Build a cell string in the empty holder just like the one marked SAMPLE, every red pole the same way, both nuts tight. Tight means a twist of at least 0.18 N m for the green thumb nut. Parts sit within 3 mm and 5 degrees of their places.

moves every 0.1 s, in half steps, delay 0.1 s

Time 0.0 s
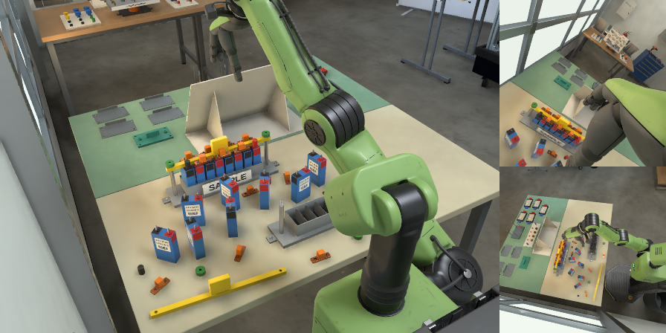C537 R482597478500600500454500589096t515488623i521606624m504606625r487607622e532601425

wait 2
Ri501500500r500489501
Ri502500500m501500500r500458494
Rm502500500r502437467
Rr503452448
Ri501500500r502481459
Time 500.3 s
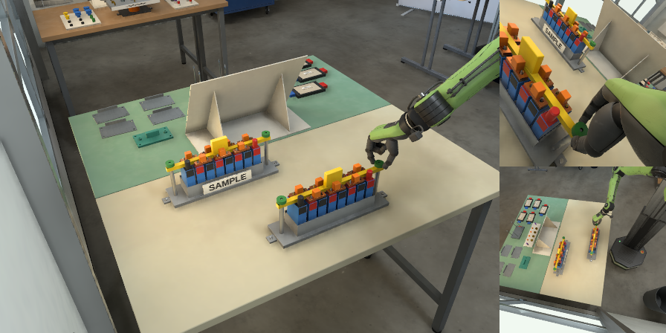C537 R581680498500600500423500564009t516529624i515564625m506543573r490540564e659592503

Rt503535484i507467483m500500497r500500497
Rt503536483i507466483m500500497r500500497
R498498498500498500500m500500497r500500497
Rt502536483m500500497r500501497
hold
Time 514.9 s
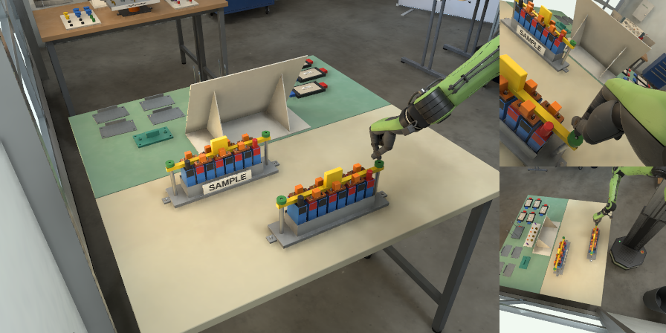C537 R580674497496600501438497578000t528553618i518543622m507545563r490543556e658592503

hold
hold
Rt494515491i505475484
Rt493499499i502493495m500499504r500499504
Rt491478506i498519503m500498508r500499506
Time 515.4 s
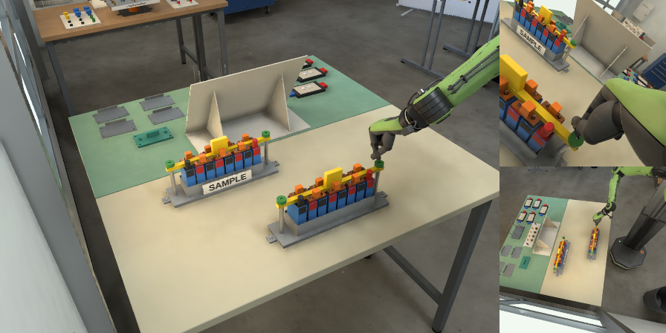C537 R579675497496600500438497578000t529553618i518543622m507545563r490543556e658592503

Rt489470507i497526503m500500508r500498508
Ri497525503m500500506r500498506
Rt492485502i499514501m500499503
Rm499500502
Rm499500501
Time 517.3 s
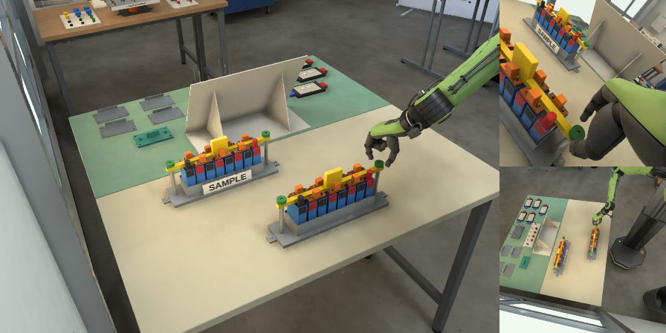C537 R581678498500600500426500568020t515522624i515572625m506543574r490540566e659591503

hold
hold
R500502502t500505500i500495500
R500504502
Rt500505500i500495500
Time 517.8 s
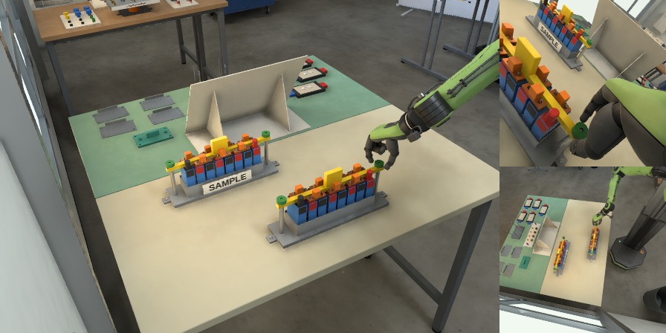C537 R581680498500600500426500567017t515525624i515569626m506543574r490540566e660593502

R500500500t500504500i500495500
Rt500501500i500495500
Rt500499500
Rt501515496i502486496m500500499r500500499
R502500500500502500500t503530489i505473488m500500497r500500497
R502500498500514500500t505539482i507464481
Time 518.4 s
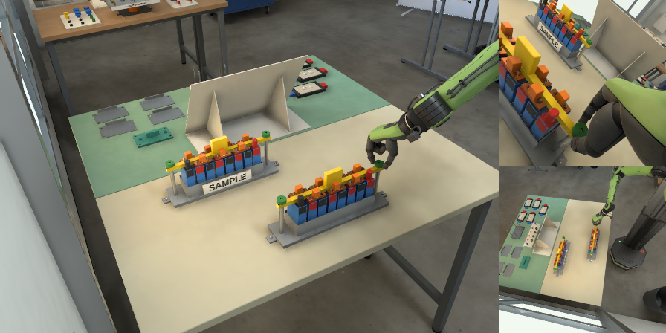C537 R581681498500600500426500567010t515528624i515563626m506543574r490540565e660593502

R500500498500528500500m500500497r500500497
R498498498500536500500t503538483m500500497r500500497
R498498498500536500500m500500497
R498500498500522500500t506537482m500500497r500500497
R500500500
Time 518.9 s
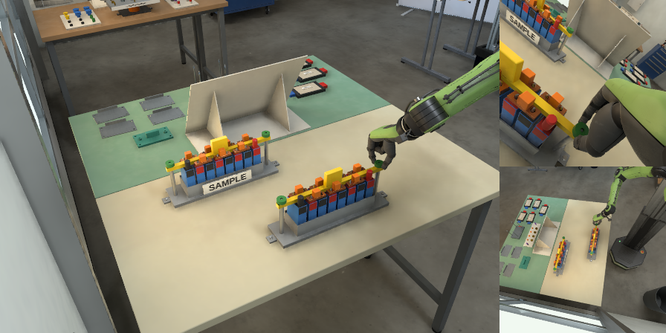C537 R581681498500600500446500584008t511530624i516562625m507544569r490540560e659600497

Rt510537482m500500497r500501497
hold
R500498500500502500500m500500497
R500498500500516500500r500501499
R500498500500528500500
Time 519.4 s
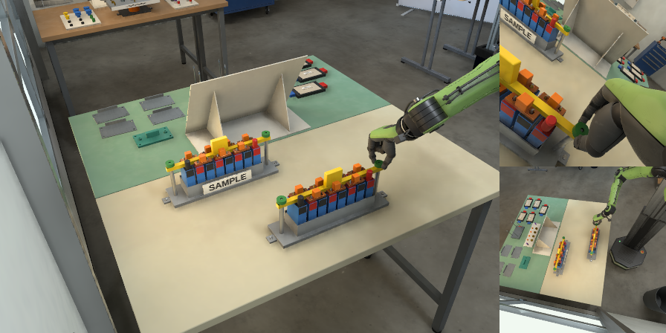C537 R581681498500600500448500585008t512530624i516562625m507544564r490541557e659601496

R500496500500522500500t511538482m500501499r500501499
hold
hold
R502496500500516500500
R502496500500528500500
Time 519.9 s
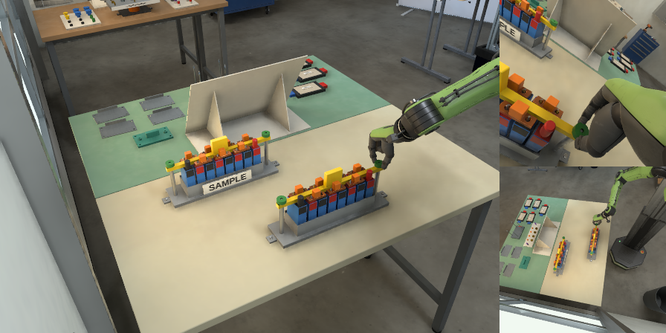C537 R581680498500600500460500592008t510530624i516561625m507545563r490542556e658605494

R500496498500522500500t514538482i506467483r499501500
hold
hold
R502496498500516500500
R500496498500530500500t517538481
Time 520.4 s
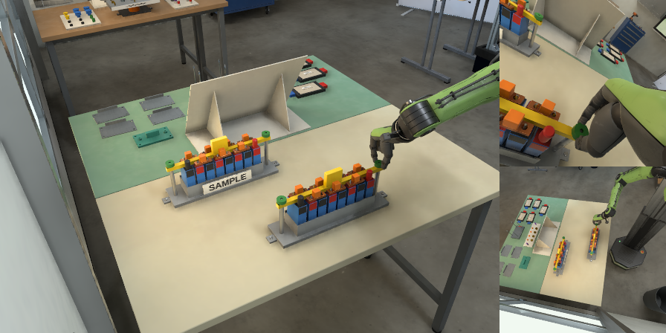C537 R581680498499600500473500596008t509530624i517561625m507545563r489543556e657608492

R500498496500524498500
hold
R502496496500502500500t519539481i506468484
hold
hold
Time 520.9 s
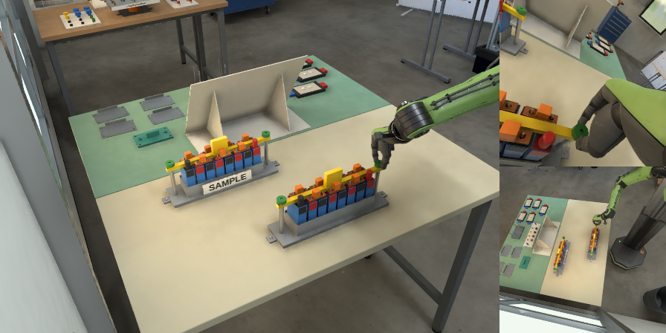C537 R581680498500600501485499599008t508530624i517561625m507545563r489543556e655611489

R500498496500518500500t520539481i506469484
R499498494500530500500
R499498494500524500500t522540480
hold
hold
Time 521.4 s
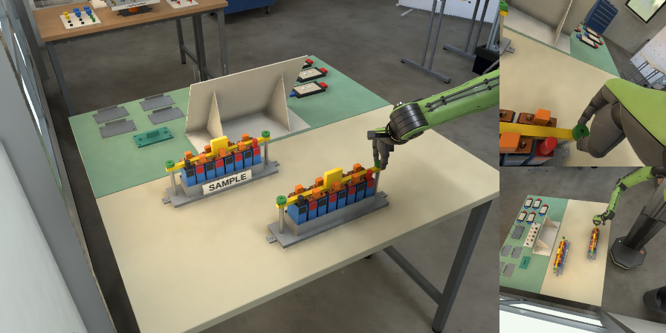C537 R580680498500600501498499600008t507530623i516561625m507545563r489543556e652613487

Rt516531488i504476489
Rt507511498i501491497
Rt501499500i501501500
Rt502498500i501502500
Rt502497500i500503500
Rt501496500i500503500
